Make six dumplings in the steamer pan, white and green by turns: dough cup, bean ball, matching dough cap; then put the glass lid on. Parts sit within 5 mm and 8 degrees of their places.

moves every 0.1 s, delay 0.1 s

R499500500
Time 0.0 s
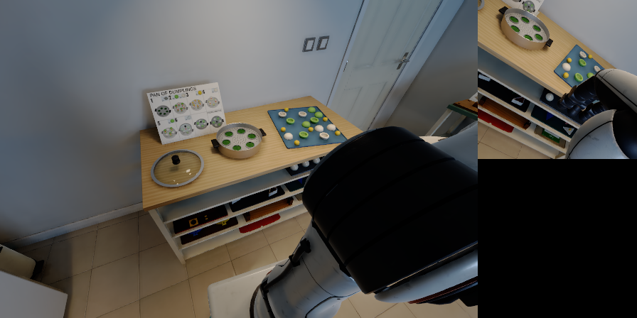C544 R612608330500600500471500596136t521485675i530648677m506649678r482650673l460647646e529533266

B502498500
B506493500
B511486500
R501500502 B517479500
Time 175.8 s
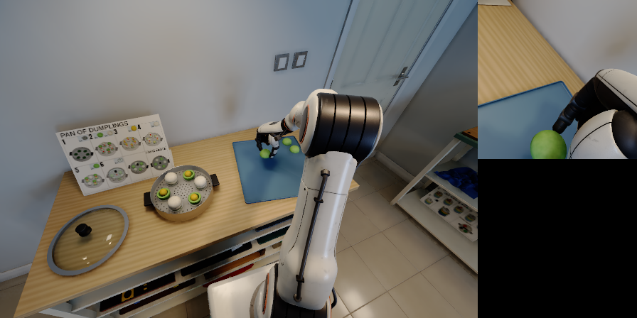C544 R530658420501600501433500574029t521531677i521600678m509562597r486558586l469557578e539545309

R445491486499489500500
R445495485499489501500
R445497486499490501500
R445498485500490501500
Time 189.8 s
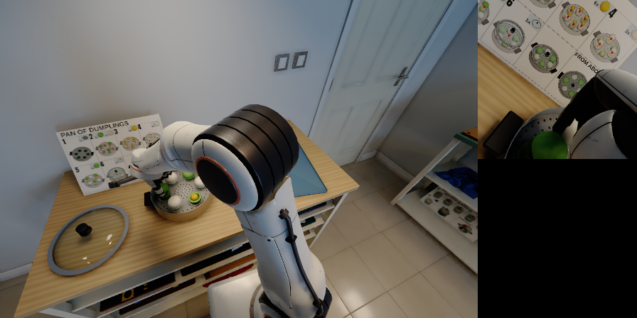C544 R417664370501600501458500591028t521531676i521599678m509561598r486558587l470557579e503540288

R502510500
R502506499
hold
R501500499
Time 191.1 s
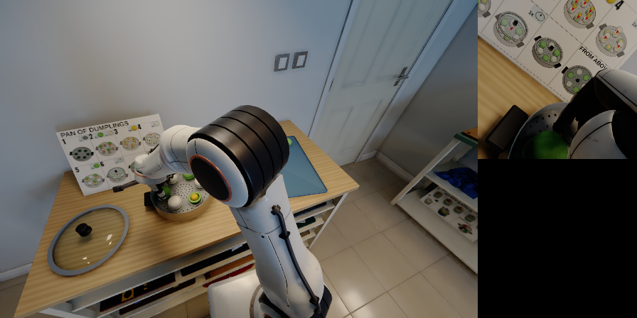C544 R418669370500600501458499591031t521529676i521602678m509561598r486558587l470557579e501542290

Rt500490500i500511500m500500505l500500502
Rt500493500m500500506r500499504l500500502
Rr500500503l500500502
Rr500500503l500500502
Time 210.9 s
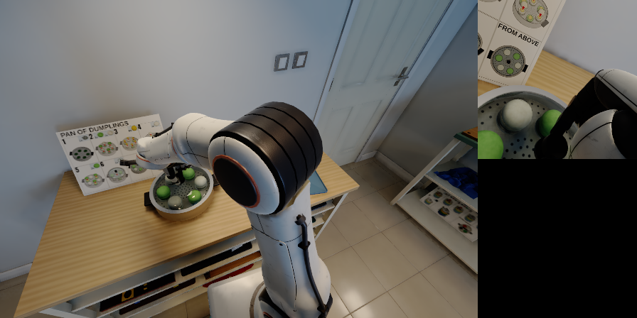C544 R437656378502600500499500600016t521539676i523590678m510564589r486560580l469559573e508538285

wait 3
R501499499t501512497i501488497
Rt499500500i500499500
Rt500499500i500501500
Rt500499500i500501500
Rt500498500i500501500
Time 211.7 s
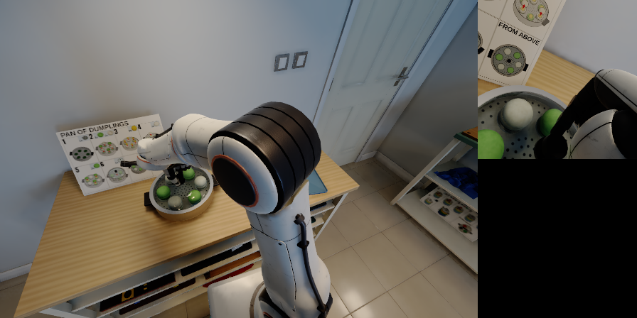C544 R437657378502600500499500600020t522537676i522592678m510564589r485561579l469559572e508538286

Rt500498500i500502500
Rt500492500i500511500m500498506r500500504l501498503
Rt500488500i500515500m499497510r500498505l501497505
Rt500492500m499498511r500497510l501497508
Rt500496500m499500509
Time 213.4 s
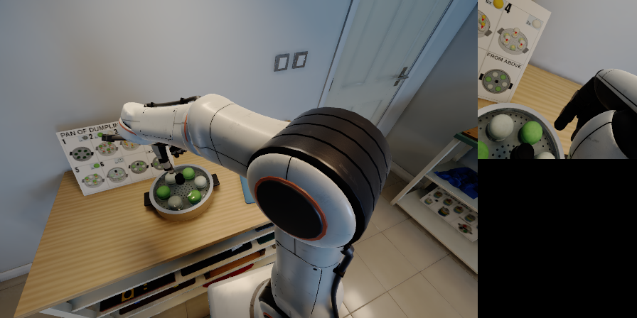C544 R439628373501600500500500600038t522525676i521608678m509562605r486557594l470556584e519535276

R506498487
R504500494
R502500498
hold
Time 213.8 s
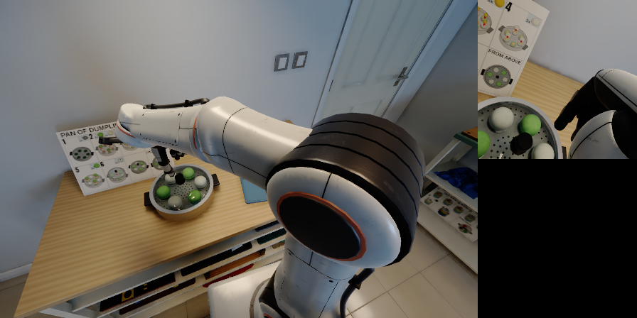C544 R441627368501600500499500600038t522525676i521608678m509562605r486557594l470556584e523534272

hold
hold
hold
R501499500
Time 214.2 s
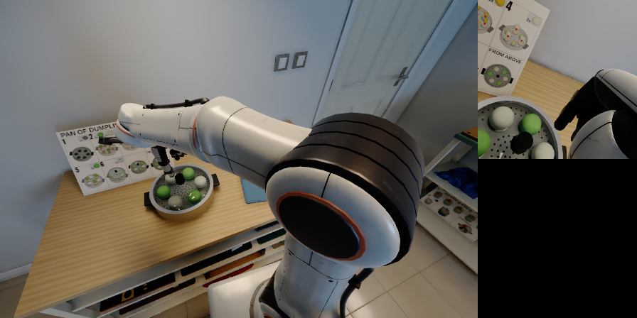C544 R441627368501600499499501600038t522525676i521608678m509562605r486557594l470556584e523534272

hold
hold
hold
hold
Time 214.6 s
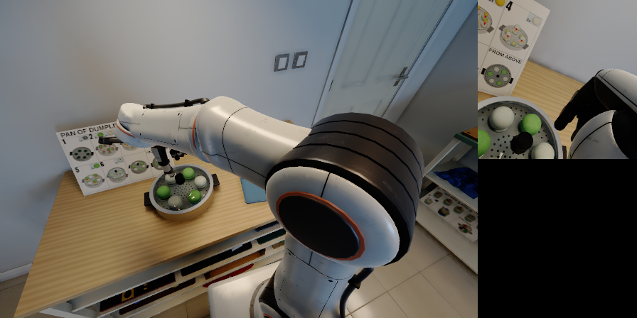C544 R441627368502600499499501600038t522525676i521608678m509562605r486557594l470556584e523534272

done
